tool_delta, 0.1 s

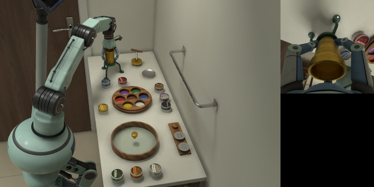R -180 1128 1798, 0 100 0, 18 0 -98, 51, tips 0 -33 145, 32 11 145, -25 21 146. Base. Camera 1247, 1 62 78, 100 -2 0

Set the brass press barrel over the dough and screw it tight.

R500499499500500500494t500499500i501500500m499500500 B500500500
